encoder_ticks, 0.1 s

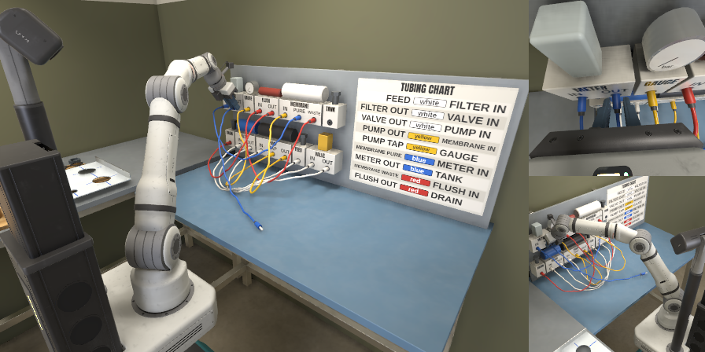R joints -34 26 62 -22 61 40, 676 329 263, 61 1 -80, 0 -100 -1, 22. Torso joints 281. Camera -255 -664 531, 68 61 -40, 66 -75 -2
1659,2349,2751,1795,2744,2501,22,281

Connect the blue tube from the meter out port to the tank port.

1658,2347,2749,1795,2747,2501,22,281
